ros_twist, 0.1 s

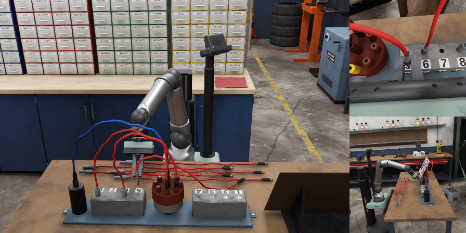R 635 -154 155, 69 -1 -72, 0 -100 1, 12. Base. Camera 1818 38 917, -91 -4 -41, -3 100 -2

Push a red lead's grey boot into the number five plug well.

twist: {linear: {x: 0.098, y: 0.003, z: -0.042}, angular: {x: 0.00, y: 0.00, z: 0.00}}
gripper: {position: 0.000}
cmd_vel: {linear: {x: 0.000, y: 0.000}, angular: {z: 0.00}}
